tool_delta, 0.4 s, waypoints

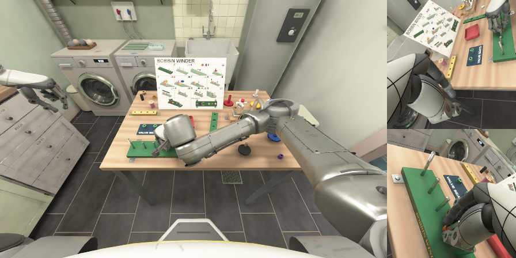R -123 475 321, -1 100 3, -64 -3 77, 9, tips 16 38 135, 26 62 135, 7 64 136, -11 46 62. L -506 309 384, 1 100 0, -82 1 -58, 5, tips 16 -36 134, 17 -66 135, 7 -47 80, -11 -44 71. Base. Head 0 48. Camera 511, 0 75 67, 100 0 0

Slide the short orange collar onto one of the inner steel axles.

R499500503501501500491t501509497i499497499m500495498r500500500 L500500500500500500501t500500500i501500500m500500500r500500500 B500500500 E500500
